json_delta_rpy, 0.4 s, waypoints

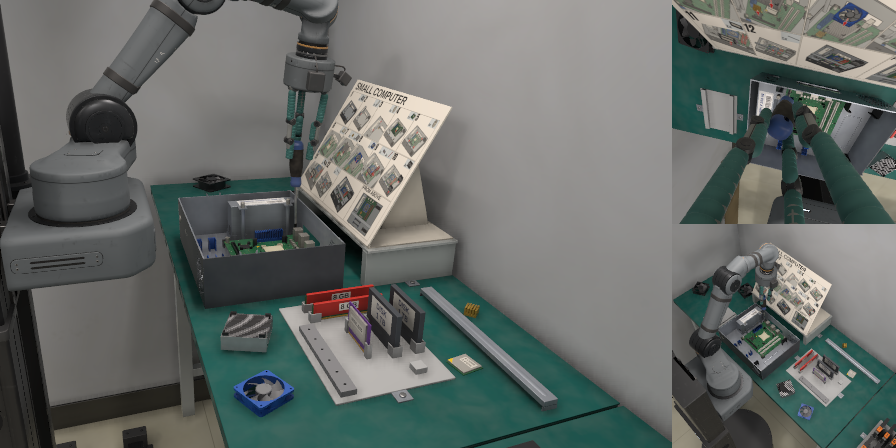R 483 223 214, -7 10 -99, 80 -59 -12, 35. Base. Camera 102 -894 491, 37 86 -35, 93 -37 5

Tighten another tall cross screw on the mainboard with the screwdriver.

{"arm": {"position": {"x": 0.8, "y": 3.0, "z": -0.5}, "rotation": {"roll": 0.1, "pitch": 0.2, "yaw": 53.2}, "grip": 0.00}, "base": {"forward": 0.0, "left": -0.1, "turn_left": 0.0}}
